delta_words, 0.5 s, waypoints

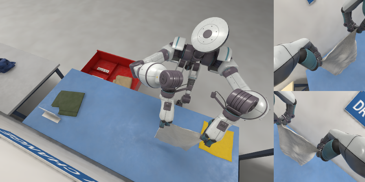R 143 707 261, 0 100 0, -23 0 -97, 0, tips 22 51 152, 31 69 154, 7 69 153. L 342 709 177, 0 100 1, 55 0 83, 0, tips 22 -51 151, 29 -70 154, 6 -68 152. Base. Camera 2011, -1 84 54, 100 2 0

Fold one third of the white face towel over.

R left 2 away 2 tipaway 0t502522491i498483493m500494497 L left 2 away 2 tipaway 0t502482492i500514494m500504498 B506507500
